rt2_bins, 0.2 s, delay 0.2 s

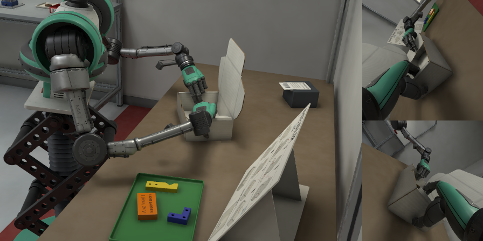R 471 -78 53, 33 53 -78, -8 84 54, 74, tips 15 2 124, 24 92 125, 6 91 125, -11 41 59, -21 39 59. L 460 142 44, 36 -18 -91, -8 97 -23, 7, tips 14 -34 124, 21 -55 122, 5 -56 122, -10 -42 63, -21 -39 60. Base. Camera 295 -1463 748, 6 90 -44, 100 -5 4

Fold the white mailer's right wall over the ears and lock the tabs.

0 128 128 128 128 128 128 59 128 128 128 128 128 128 128 128 128 128 128 130 128 128 128 128 128 128 128 128 128 255 128 128 128 128 128 128 128 128 128 128 128 128 128 128 128 128 128 128
